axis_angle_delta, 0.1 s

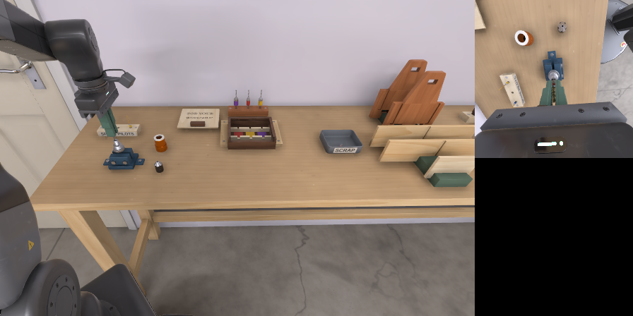R 424 -261 977, 0 -1 -100, -73 68 -1, 5. Base. Camera -192 -136 1362, 54 -51 -67, -68 -73 1

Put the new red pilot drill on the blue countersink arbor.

position: 0.0 0.0 -0.4; rotation: 0.01 0.00 -1.00 19.3; gripper: 0.0
base: 0.0 0.0 0.0
